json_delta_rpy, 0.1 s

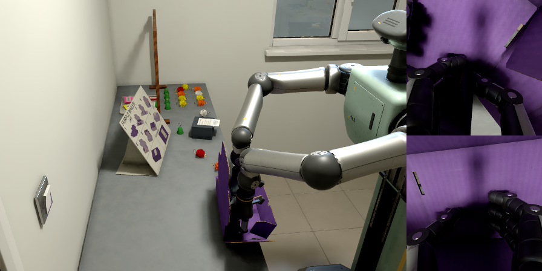R 525 -64 21, 0 0 -100, 8 100 0, 40, tips 0 -29 145, 23 28 146, 0 28 147, -23 28 146. L 555 75 27, 12 -1 -99, -35 94 -5, 0, tips 0 -1 141, 23 -21 147, 0 -16 146, -23 -19 146. Base. Camera 805 1051 981, -11 -86 -49, -99 12 1

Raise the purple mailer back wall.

{"right": {"grip": 0.19}, "left": {"position": {"x": 0.1, "y": 0.0, "z": -1.2}}}
